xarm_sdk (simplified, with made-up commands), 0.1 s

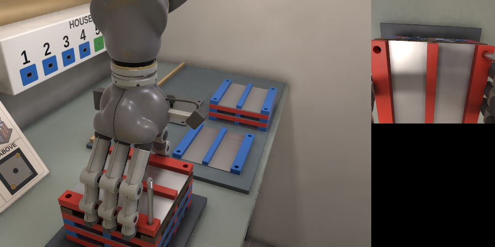R 547 240 113, -1 2 -100, -24 97 3, 152, tips 0 -95 174, 30 84 179, 0 84 179, -30 84 178. Base. Camera 269 530 462, 47 -72 -51, -82 -57 4
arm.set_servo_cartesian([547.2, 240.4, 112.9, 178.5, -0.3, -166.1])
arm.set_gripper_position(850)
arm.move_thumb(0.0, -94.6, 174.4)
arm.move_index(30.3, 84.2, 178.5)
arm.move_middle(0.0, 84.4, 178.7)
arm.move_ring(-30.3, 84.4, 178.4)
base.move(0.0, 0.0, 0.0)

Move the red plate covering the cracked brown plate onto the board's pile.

arm.set_servo_cartesian([546.0, 242.7, 139.4, 178.7, -0.1, -166.1])
arm.set_gripper_position(785)
arm.move_thumb(0.0, -53.3, 185.5)
arm.move_index(30.3, 62.1, 182.4)
arm.move_middle(0.0, 62.3, 182.6)
arm.move_ring(-30.3, 62.2, 182.3)
